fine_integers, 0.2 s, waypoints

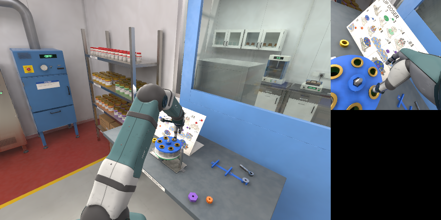R 617 -368 171, 0 0 -100, 82 -58 0, 53, tips 15 -1 124, 15 91 126, 6 43 74. Base. Camera -208 -69 729, 89 -22 -40, -22 -97 5
61707,-36795,17093,-27881,-14444,-80,5319,1520,-99,12434,1537,9095,12561,597,4343,7402,0,0,0

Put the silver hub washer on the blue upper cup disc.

54454,-45357,14876,-28722,-13594,849,2967,1638,1658,10832,1630,7847,10969,575,4363,7353,-5,-1,4
